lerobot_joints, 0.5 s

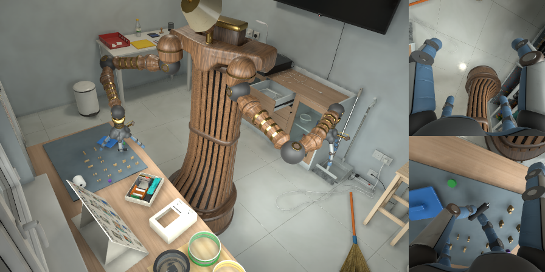R joints 78 82 -120 132 62 -74 16, 443 -347 47, 2 -2 -100, 70 71 0, 11, tips 0 -14 179, 135 0 167, 0 16 179, -128 0 171. L joints 62 76 86 115 -79 -99 53, -153 714 211, 0 0 -100, 66 75 0, 195, tips 0 110 179, 110 0 179, 0 -110 179, -110 0 179. Torso joints 344. Base. Camera 1322 836 1279, -66 -42 -62, -58 82 6
{"right_j1.pos": 77.7, "right_j2.pos": 82.3, "right_j3.pos": -119.8, "right_j4.pos": 132.2, "right_j5.pos": 61.5, "right_j6.pos": -74.3, "right_j7.pos": 15.5, "right_grip.pos": 6, "right_thumb_x.pos": 0.0, "right_thumb_y.pos": -14.5, "right_thumb_z.pos": 179.0, "right_index_x.pos": 135.4, "right_index_y.pos": 0.2, "right_index_z.pos": 166.5, "right_middle_x.pos": -0.2, "right_middle_y.pos": 16.1, "right_middle_z.pos": 179.2, "right_ring_x.pos": -127.9, "right_ring_y.pos": -0.1, "right_ring_z.pos": 171.1, "left_j1.pos": 61.7, "left_j2.pos": 76.1, "left_j3.pos": 86.4, "left_j4.pos": 115.4, "left_j5.pos": -79.1, "left_j6.pos": -99.2, "left_j7.pos": 52.9, "left_grip.pos": 100, "left_thumb_x.pos": 0.0, "left_thumb_y.pos": 109.7, "left_thumb_z.pos": 178.9, "left_index_x.pos": 109.8, "left_index_y.pos": 0.0, "left_index_z.pos": 178.8, "left_middle_x.pos": 0.0, "left_middle_y.pos": -109.8, "left_middle_z.pos": 178.8, "left_ring_x.pos": -109.8, "left_ring_y.pos": 0.0, "left_ring_z.pos": 178.8, "t1.pos": 343.7, "forward.pos": 0.0, "left.pos": 0.0, "turn_left.pos": 0.0}

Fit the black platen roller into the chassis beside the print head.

{"right_j1.pos": 76.0, "right_j2.pos": 84.2, "right_j3.pos": -117.1, "right_j4.pos": 133.6, "right_j5.pos": 64.9, "right_j6.pos": -76.4, "right_j7.pos": 17.7, "right_grip.pos": 0, "right_thumb_x.pos": 0.0, "right_thumb_y.pos": -9.9, "right_thumb_z.pos": 176.7, "right_index_x.pos": 136.2, "right_index_y.pos": 0.2, "right_index_z.pos": 166.1, "right_middle_x.pos": -0.3, "right_middle_y.pos": 9.4, "right_middle_z.pos": 175.4, "right_ring_x.pos": -127.5, "right_ring_y.pos": -0.1, "right_ring_z.pos": 171.3, "left_j1.pos": 61.7, "left_j2.pos": 76.2, "left_j3.pos": 86.4, "left_j4.pos": 115.4, "left_j5.pos": -79.1, "left_j6.pos": -99.2, "left_j7.pos": 52.9, "left_grip.pos": 100, "left_thumb_x.pos": 0.0, "left_thumb_y.pos": 109.7, "left_thumb_z.pos": 178.9, "left_index_x.pos": 109.8, "left_index_y.pos": 0.0, "left_index_z.pos": 178.8, "left_middle_x.pos": 0.0, "left_middle_y.pos": -109.8, "left_middle_z.pos": 178.8, "left_ring_x.pos": -109.8, "left_ring_y.pos": 0.0, "left_ring_z.pos": 178.8, "t1.pos": 343.0, "forward.pos": 0.1, "left.pos": -0.1, "turn_left.pos": 0.0}
